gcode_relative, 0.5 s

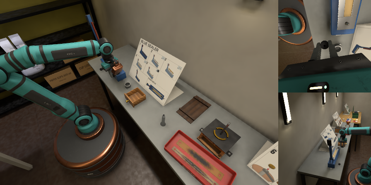R 365 -152 100, 0 0 -100, 98 -17 0, 24. Base. Camera -87 -796 710, 50 46 -74, 60 -80 -9

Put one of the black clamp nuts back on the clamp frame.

G91 G1 X17.0 Y6.5 Z8.7 A-0.2 B-0.2 C54.2 S0.0
